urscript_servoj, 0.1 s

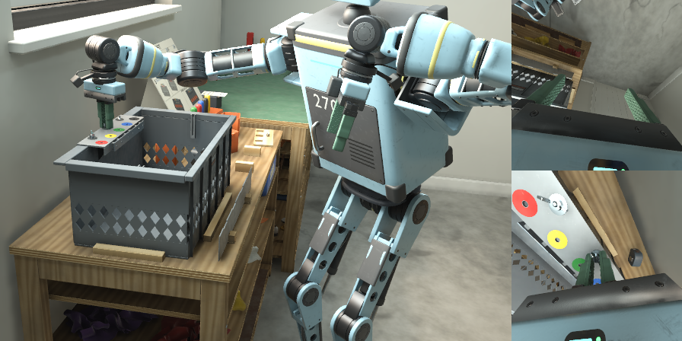R joints 87 46 -47 67 64 -108 167, 577 -441 253, -1 0 -100, 42 -91 0, 12. L joints 142 66 -100 132 -73 86 -152, 367 249 383, 16 -13 -98, 62 78 0, 110. Torso joints 461. Base. Camera 1143 991 703, -57 -74 -36, -80 60 5
servoj([1.5200, 0.7946, -0.8127, 1.1771, 1.1169, -1.8814, 2.9143]) # right
rq_move(227) # right
servoj([2.4799, 1.1455, -1.7403, 2.3007, -1.2654, 1.4928, -2.6589]) # left
rq_move(0) # left
set_torso([0.461])
set_base([0.000, 0.000, 0.0000])

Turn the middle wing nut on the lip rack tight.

servoj([1.5271, 0.7945, -0.8219, 1.1759, 1.1217, -1.8796, 2.8039]) # right
rq_move(153) # right
set_base([0.000, 0.000, -0.0001])
